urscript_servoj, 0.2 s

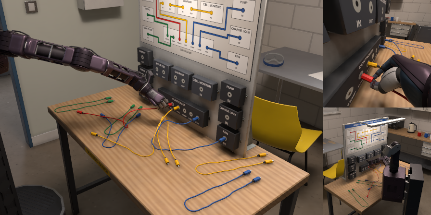R joints 57 75 -93 48 46 -42 145, 379 -746 902, 51 -32 -80, -53 -85 0, 2, tips 11 27 104, 14 47 106, 5 36 62, -8 34 55, -18 33 50. Torso joints 712. Base. Camera -873 -1247 1568, 82 35 -45, 39 -92 0
servoj([0.9963, 1.3176, -1.6271, 0.8328, 0.7974, -0.7257, 2.5343])
rq_move(249)
set_thumb([0.011, 0.027, 0.104])
set_index([0.014, 0.047, 0.106])
set_middle([0.005, 0.036, 0.062])
set_ring([-0.008, 0.034, 0.055])
set_little([-0.018, 0.033, 0.050])
set_torso([0.712])
set_base([0.000, 0.000, 0.0000])

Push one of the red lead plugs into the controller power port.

servoj([1.0012, 1.2806, -1.6205, 0.7682, 0.8232, -0.7104, 2.4945])
rq_move(255)
set_thumb([0.015, 0.047, 0.097])
set_index([0.017, 0.029, 0.098])
set_middle([0.005, 0.036, 0.059])
set_ring([-0.008, 0.034, 0.053])
set_little([-0.017, 0.033, 0.048])
set_base([0.000, 0.000, 0.0005])
